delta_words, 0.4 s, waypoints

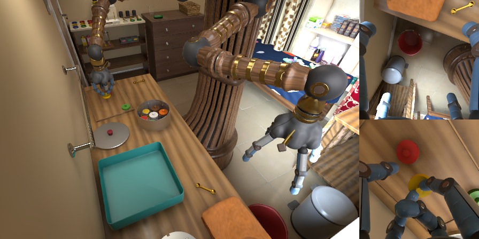R -473 721 1050, -8 99 11, 56 14 -81, 19, tips 0 -64 179, 14 -1 178, 0 -26 113, -15 1 179. L 335 514 385, 0 100 0, -100 0 0, 195, tips 0 110 179, 110 0 179, 0 -110 179, -110 0 179. Base. Camera 798, 1 67 74, 100 -1 0

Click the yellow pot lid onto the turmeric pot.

R right 1 up 18 tipaway 0 open 1t500500500i496500498m500500500r504500498 L right 0
